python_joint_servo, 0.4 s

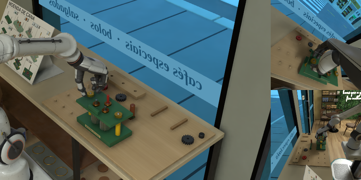R joints -15 -18 130 -29 40 20, 506 95 165, -1 0 -100, 100 -6 -1, 36, tips 21 38 177, 34 95 178, 9 95 178, -14 57 94, -30 55 84. Torso joints 506. Base. Camera -379 -1063 1176, 58 58 -57, 73 -68 5
arm.servo_j([-0.255, -0.307, 2.263, -0.514, 0.701, 0.352])
arm.gripper.move(0.036)
arm.move_thumb(0.021, 0.038, 0.177)
arm.move_index(0.034, 0.095, 0.178)
arm.move_middle(0.009, 0.095, 0.178)
arm.move_ring(-0.014, 0.057, 0.094)
arm.move_little(-0.030, 0.055, 0.084)
torso.move(0.506)
base.move(0.000, 0.000, 0.000)

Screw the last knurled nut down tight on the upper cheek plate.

arm.servo_j([-0.119, -0.304, 2.261, -0.007, 0.643, -0.411])
arm.move_ring(-0.014, 0.057, 0.093)
